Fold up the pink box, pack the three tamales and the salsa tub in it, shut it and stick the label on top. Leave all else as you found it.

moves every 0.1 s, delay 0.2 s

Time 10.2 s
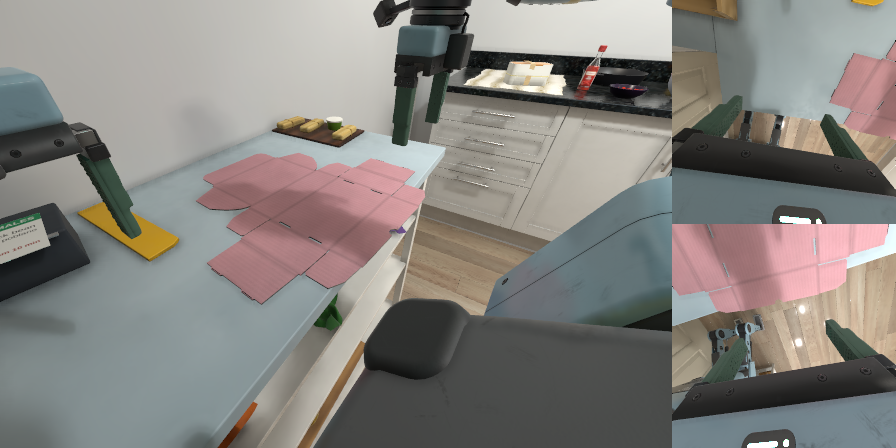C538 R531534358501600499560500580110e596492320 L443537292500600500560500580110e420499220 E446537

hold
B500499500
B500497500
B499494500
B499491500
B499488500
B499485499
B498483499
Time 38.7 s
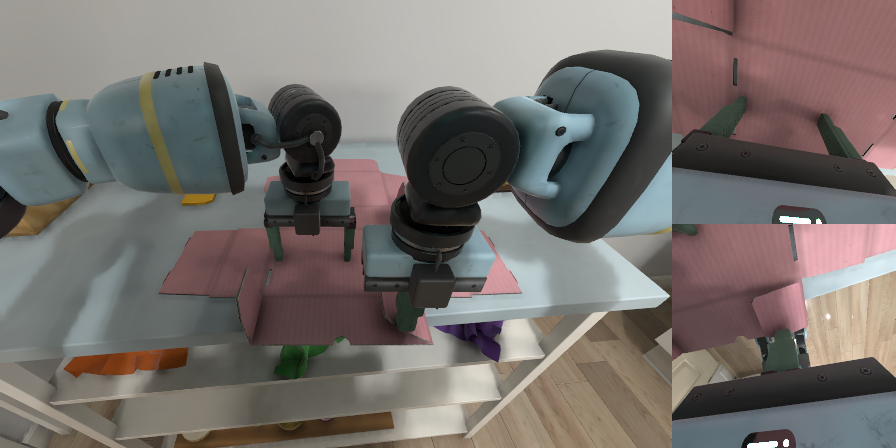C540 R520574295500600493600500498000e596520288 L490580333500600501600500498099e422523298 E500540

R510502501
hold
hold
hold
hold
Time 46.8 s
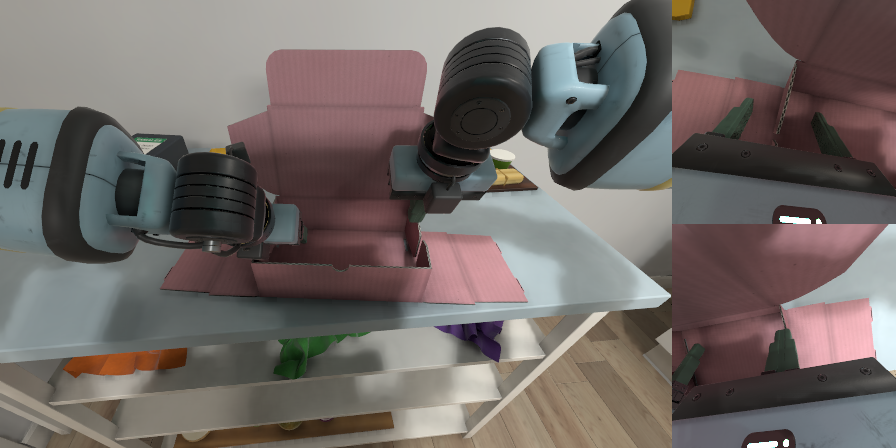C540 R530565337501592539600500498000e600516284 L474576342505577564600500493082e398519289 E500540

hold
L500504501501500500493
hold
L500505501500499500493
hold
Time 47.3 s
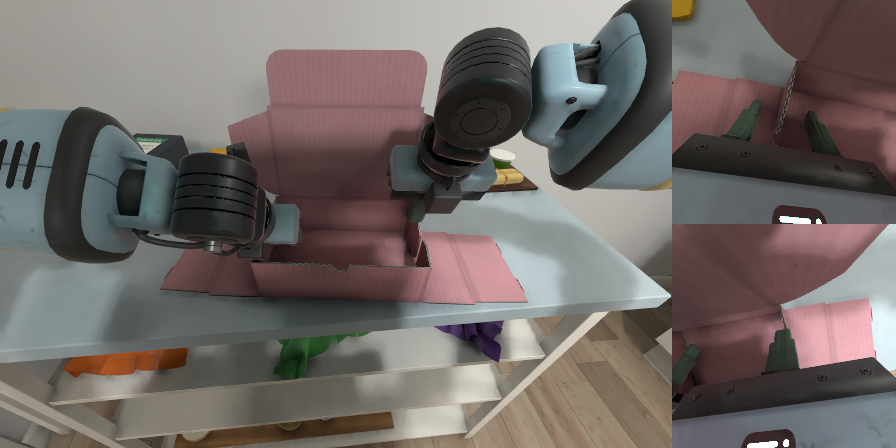C540 R530565337501592539600500498000e600516284 L474576342505577564600500493061e398519289 E500540

L500505501501500500493
hold
L499505501500500501493
hold
L499504501501500500493
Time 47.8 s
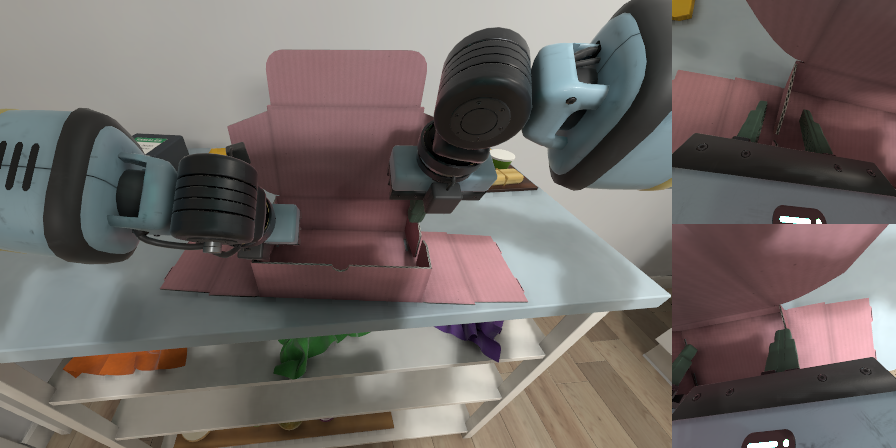C540 R530565337501592539600500498000e600516284 L475576342505577564600499493047e398519289 E500540

hold
L499504501501500500493
hold
L500505501500500500493
hold
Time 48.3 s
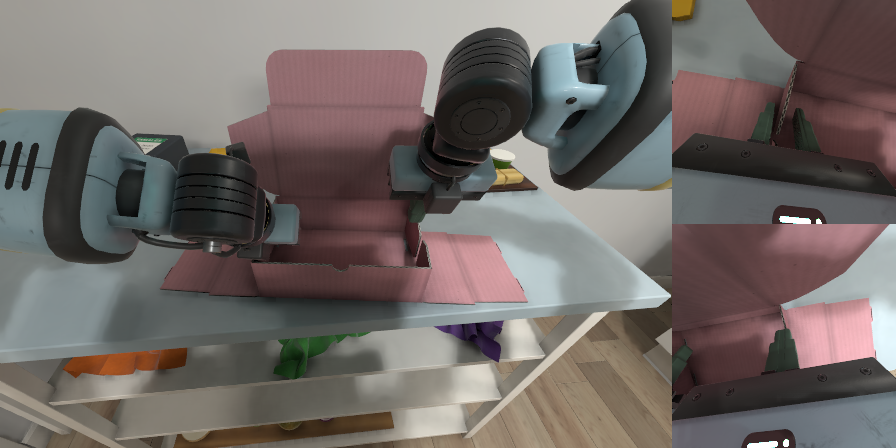C540 R530565337501592539600500498000e600516284 L474576342505577564600500493026e398519289 E500540

L500504501500500500493
hold
L499505501501500501496
hold
L499505501501500500497
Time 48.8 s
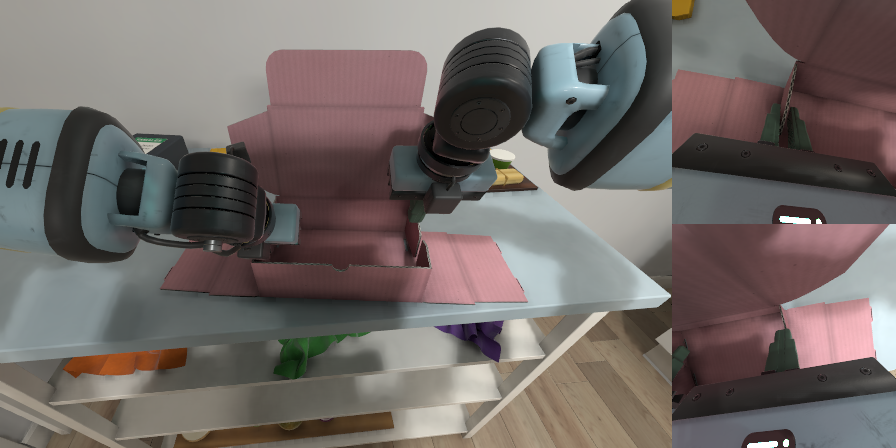C540 R530565337501592539600500498000e600516284 L474576342505577563600500493012e398519289 E500540

hold
hold
R500503502
R500494501 L501505500501501500497
R504484498498500500500
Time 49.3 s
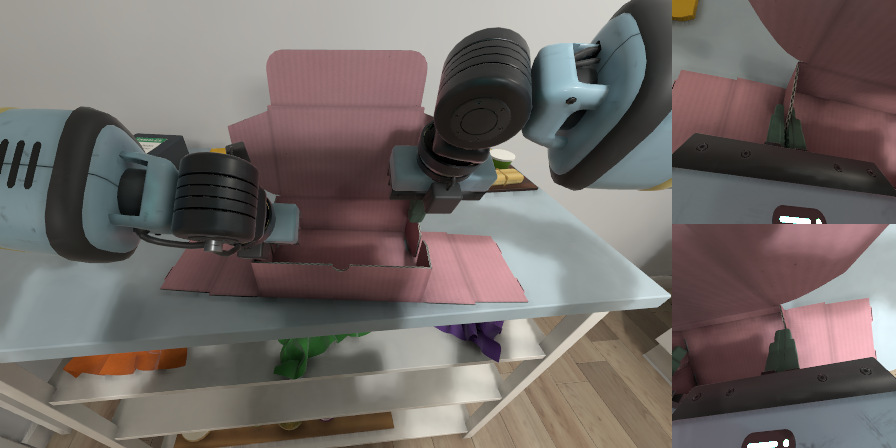C540 R530565337501592539600500498000e600516284 L474576342504577564600500494003e398519289 E500540

R522484493494501500500e515494489
R542493488490501500500e528499482 L500505501501500500504
R551507487488501500500e533507480
R550517488487501500500
R547524490487502500500
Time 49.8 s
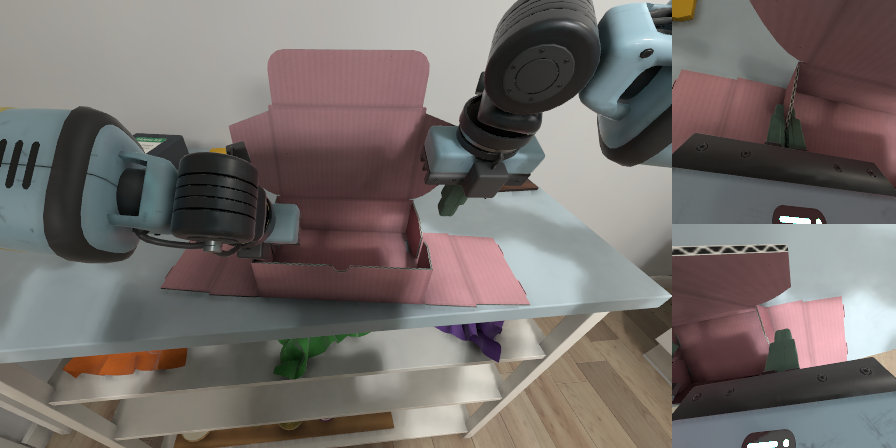C540 R542560333501596529600500497000e606515280 L474576342504577564600500493002e398519289 E500540

R547527491487502500500
R546528491487502500500
R543526491487502500500 L500505501
R526516494492501500500e510507491
R509506498e503501497
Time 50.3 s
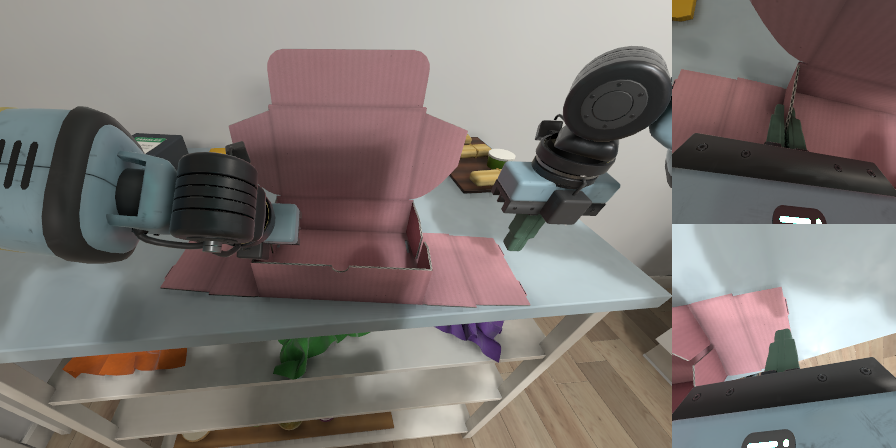C540 R568573326500600505600500493000e621524270 L474576342504577564600500493002e398519289 E500540

Re500497499 L500505501500500500500
R499500501500500500500
hold
R500501501
R499510499
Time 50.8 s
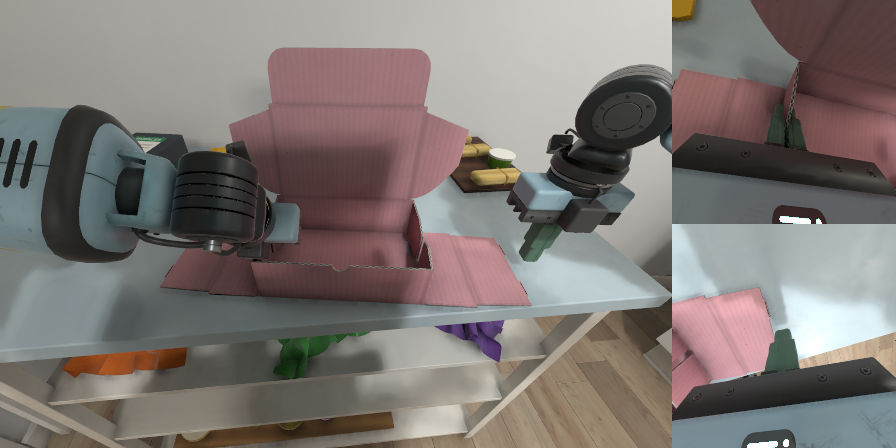C540 R572575325500600500600500493000e623525268 L474575342504577564600500493003e398519289 E500540

R498517498500501500500
R498516500
R497511501
R493506501
R489502501
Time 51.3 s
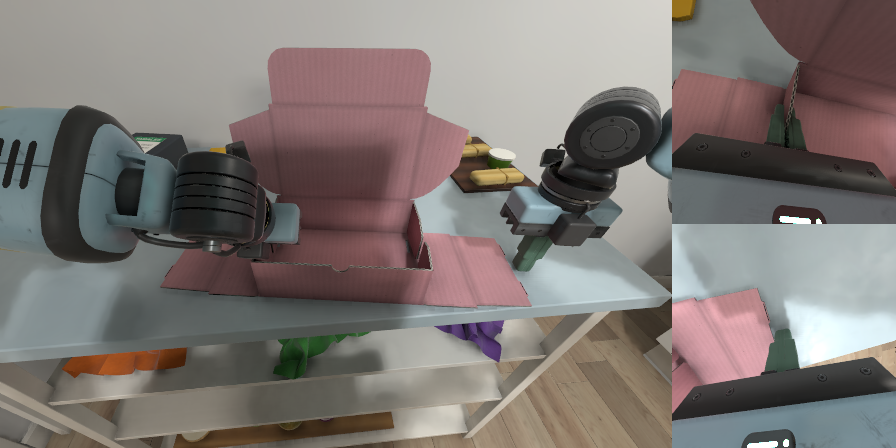C540 R571581325500600500600500492000e624527268 L474575342504577564600500493003e398519289 E500540

R489497501
R493491500
R492484500
R490480501
R486478501
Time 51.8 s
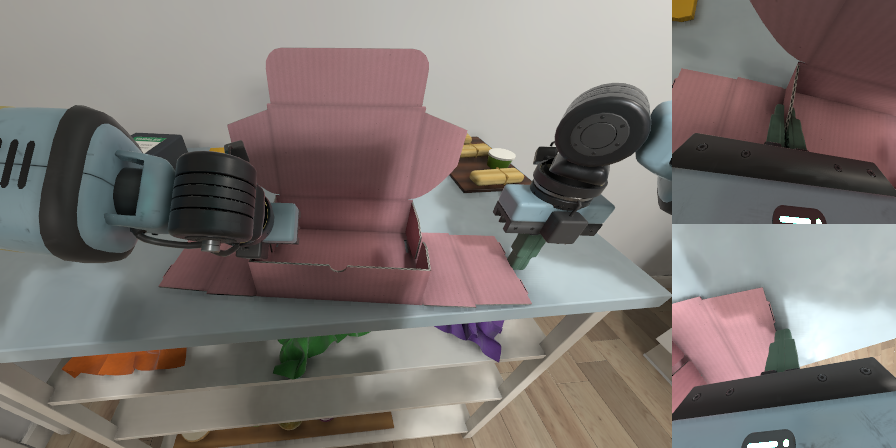C540 R569579325501600500600499492000e622527269 L474575342504577564600500493003e398519289 E500540

R481478501
R476481502
R472490502e485489511
R473513502
R476536502
